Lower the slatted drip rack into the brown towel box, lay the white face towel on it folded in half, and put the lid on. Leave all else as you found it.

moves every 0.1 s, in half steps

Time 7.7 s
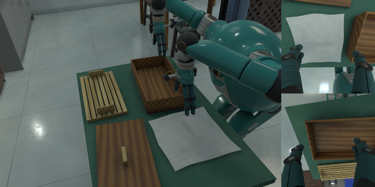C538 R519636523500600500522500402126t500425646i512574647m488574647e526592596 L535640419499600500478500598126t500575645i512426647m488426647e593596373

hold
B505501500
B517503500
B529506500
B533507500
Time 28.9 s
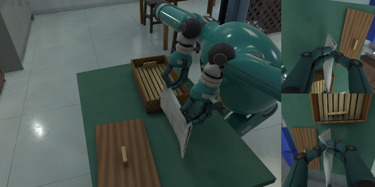C538 R526631434473596493594527521000t500488642i512504644m488504644e524584510 L537630383474596494406473480000t500513643i512500643m488502645e615606363

R463430562499504506500t500523488e487462559 L456430561
R459452585i500482490e469472583 L457452585
R460478601500500500500i500481490m500483491e457488597 L459476599
R463496607e456500604 L462496605
R463506607e462506605 L465506606
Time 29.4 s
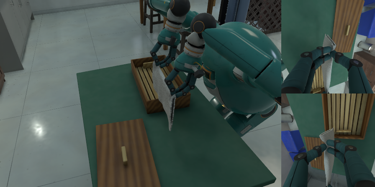C538 R516620456471595493593530519000t500488643i512504644m488504644e515579532 L526619405471595493407470481000t500513643i512500643m488502645e595595366

R465506606e469510605 L465506608
R465506608e477512606 L465506608
R465506608e483516609 L465508608
R465508606e491520607 L465508606
R465508608e500522608 L465506606
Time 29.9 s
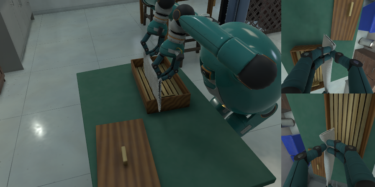C538 R506622485471595493593530519000t500488643i512503644m488504644e510583561 L516621434471595493407470481000t500513643i512500643m488502645e572585377

R465506606e509522604 L464506604
R466506602e514524599 L466506602
R472504589e518524586 L470506589
R476504578e522520573 L476504578
R479504563e521516557 L481504562
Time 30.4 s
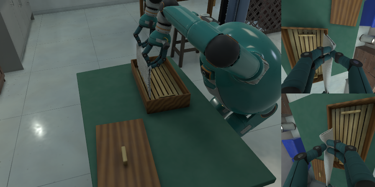C538 R498624510471595493593530519000t500488643i512503644m488504644e514589586 L508622459471595493406470481000t500513643i512500643m488502645e555578396

R483502550e518512543 L484502548
R491502528 L491502526
hold
L500500500
hold
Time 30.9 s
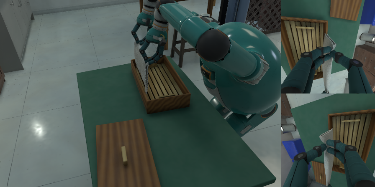C538 R496624517471595493593530519000t500488643i512503644m488504644e516591593 L506623466471595493407470481000t500513643i512500643m488502645e551577401

hold
hold
hold
hold
hold
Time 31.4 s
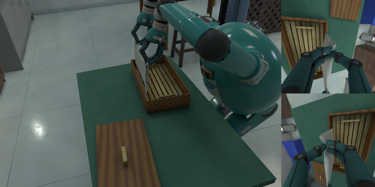C538 R495624517471595493593530519000t500488643i512503644m488504644e516591592 L506623466471595493407470481000t500513643i512500643m488502645e551578401

hold
hold
hold
hold
hold
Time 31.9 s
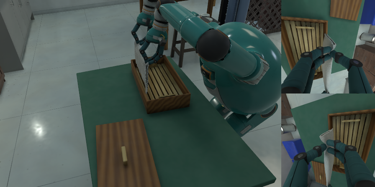C538 R495624517471595493593530519000t500488643i512503644m488504644e516591592 L506623466471595493407470481000t500513643i512500643m488502645e551578401

hold
hold
R509522504502500498500 L509520502502502498500
R511544506501500496500 L511542506501502496500
R492552501501500492500 L492554501501500492500
R473552495502500487500 L475554496502498487500
